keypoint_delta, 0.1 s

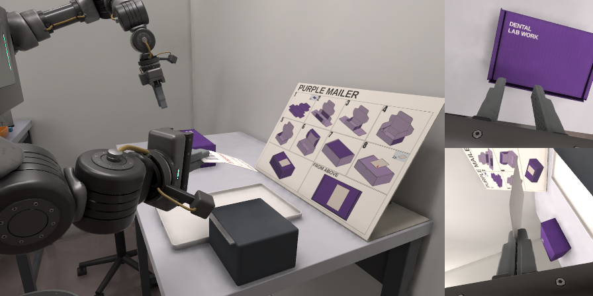R -37 162 475, 43 11 89, -14 99 -6, 0. L -207 142 981, 22 97 10, 38 0 -92, 36. Base. Camera 330, 0 29 96, 100 0 0

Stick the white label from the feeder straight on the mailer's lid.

R488496561500505499501496500 L500500500 B500500500
